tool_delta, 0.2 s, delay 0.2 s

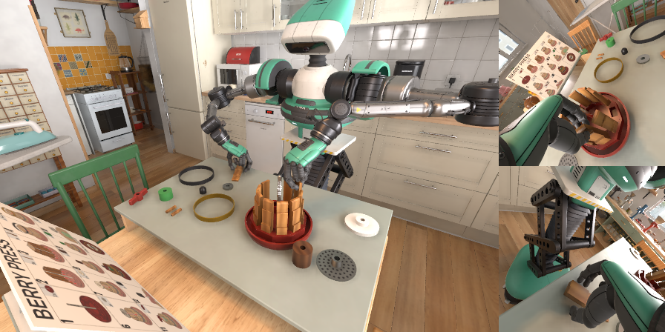R -56 469 906, -1 100 1, 99 1 -16, 44, tips 15 17 124, 24 76 125, 6 77 125, -10 40 66, -21 39 59. L 125 349 569, 2 100 -4, 95 -1 31, 4, tips 14 -34 124, 23 -53 124, 4 -52 125, -10 -43 56, -22 -42 51. Base. Camera 595, -1 45 89, 100 3 0

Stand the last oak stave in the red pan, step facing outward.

R500500500500500500474t501517498i499489499m500490499r500500499l500501499 L501500514500500500496t501480493i498511495m501511494r500500500l500500500 B500500500
